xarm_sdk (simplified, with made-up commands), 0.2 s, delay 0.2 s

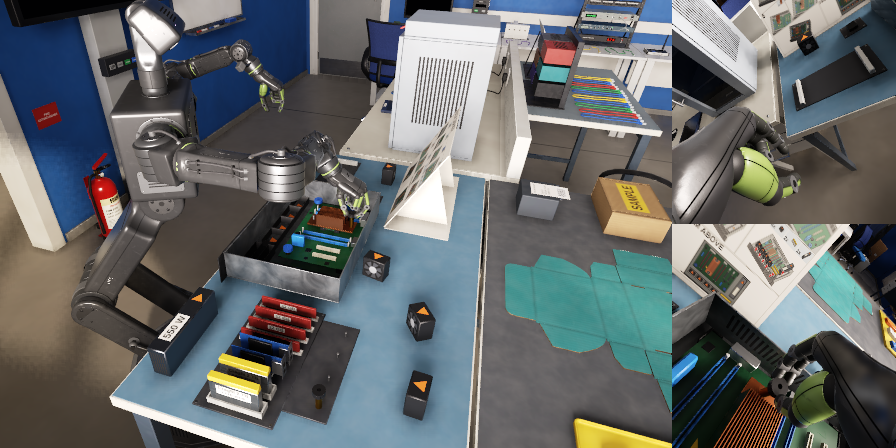R 512 -170 83, 1 -1 -100, 92 -39 2, 14, tips 8 33 123, 24 61 125, 6 62 125, -10 42 56, -22 42 51. L 350 402 193, 0 0 -100, -96 26 0, 15, tips 15 -26 124, 15 -68 125, 6 -43 74, -10 -40 66, -21 -39 59. Base. Camera 225 -1188 745, 19 81 -56, 98 -21 3
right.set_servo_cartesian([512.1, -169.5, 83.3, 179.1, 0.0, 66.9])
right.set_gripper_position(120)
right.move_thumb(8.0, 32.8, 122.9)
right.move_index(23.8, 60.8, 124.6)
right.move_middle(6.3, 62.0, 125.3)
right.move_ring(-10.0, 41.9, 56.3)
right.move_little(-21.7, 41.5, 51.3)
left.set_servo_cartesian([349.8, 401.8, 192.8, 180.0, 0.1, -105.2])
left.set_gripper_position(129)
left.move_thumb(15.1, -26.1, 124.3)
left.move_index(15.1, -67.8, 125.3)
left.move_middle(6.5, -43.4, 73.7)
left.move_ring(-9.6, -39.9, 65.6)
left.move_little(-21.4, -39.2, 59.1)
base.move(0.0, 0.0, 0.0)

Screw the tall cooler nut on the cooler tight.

right.set_servo_cartesian([510.9, -170.0, 84.2, 179.6, 0.3, 60.4])
right.set_gripper_position(0)
right.move_thumb(23.9, 60.5, 111.0)
right.move_index(21.3, 46.2, 118.8)
right.move_middle(5.5, 46.6, 117.8)
right.move_ring(-10.1, 43.0, 55.7)
right.move_little(-21.4, 41.5, 51.1)
left.set_servo_cartesian([349.1, 401.2, 193.1, 180.0, 0.1, -105.2])
left.set_gripper_position(127)
left.move_thumb(15.2, -25.4, 124.7)
left.move_index(15.4, -67.3, 125.0)
left.move_middle(6.3, -43.0, 73.1)
left.move_ring(-9.6, -40.0, 65.8)
left.move_little(-20.9, -39.0, 58.3)
